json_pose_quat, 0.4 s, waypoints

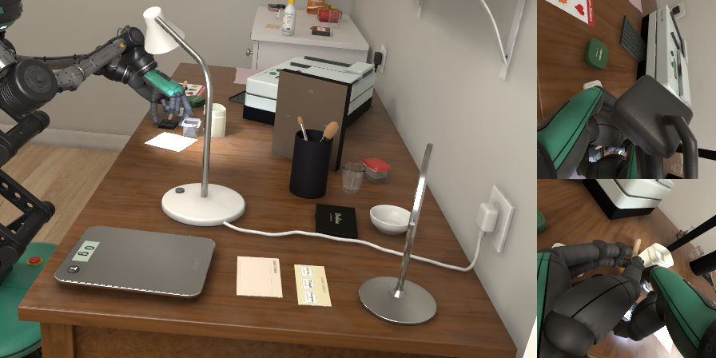R 483 92 15, 0 -4 -100, 100 -4 0, 52, tips 15 13 125, 24 80 125, 6 80 125, -10 40 66, -22 39 60. L 502 143 86, 87 -49 -5, -39 -74 55, 0, tips 14 -42 124, 23 -54 125, 6 -53 125, -11 -43 56, -22 -42 51. Base. Camera 737 -1382 529, 1 91 -41, 100 3 9
{"right": {"position": [0.483, 0.092, 0.015], "rotation": [0.014, 0.722, 0.691, -0.015], "gripper": 0.052, "thumb": [0.015, 0.013, 0.125], "index": [0.024, 0.080, 0.125], "middle": [0.006, 0.080, 0.125], "ring": [-0.010, 0.040, 0.066], "little": [-0.022, 0.039, 0.060]}, "left": {"position": [0.502, 0.143, 0.086], "rotation": [0.357, 0.723, 0.024, 0.590], "gripper": 0.000, "thumb": [0.014, -0.042, 0.124], "index": [0.023, -0.054, 0.125], "middle": [0.006, -0.053, 0.125], "ring": [-0.011, -0.043, 0.056], "little": [-0.022, -0.042, 0.051]}, "base": [0.000, 0.000, 0.000]}

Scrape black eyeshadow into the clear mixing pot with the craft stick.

{"right": {"position": [0.484, 0.092, 0.014], "gripper": 0.039, "thumb": [0.015, 0.020, 0.125], "index": [0.024, 0.073, 0.126], "middle": [0.006, 0.073, 0.125], "little": [-0.021, 0.039, 0.060]}, "left": {"position": [0.503, 0.143, 0.086], "thumb": [0.015, -0.059, 0.117], "index": [0.021, -0.046, 0.121], "middle": [0.005, -0.045, 0.120]}}
